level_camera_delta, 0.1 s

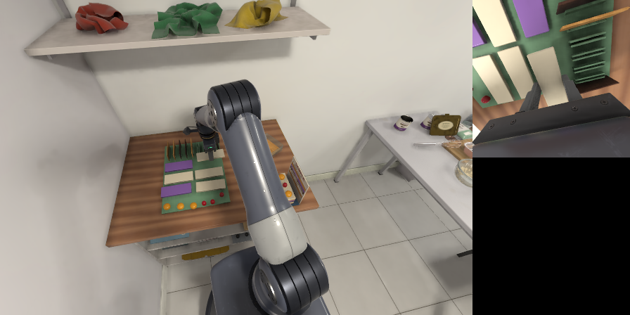R -118 679 592, -1 100 2, -23 -3 97, 45. Base. Head -16 50. Camera 741, 0 77 64, 100 0 0

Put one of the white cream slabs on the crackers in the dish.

R552489518505485502499 B500500500 E500500
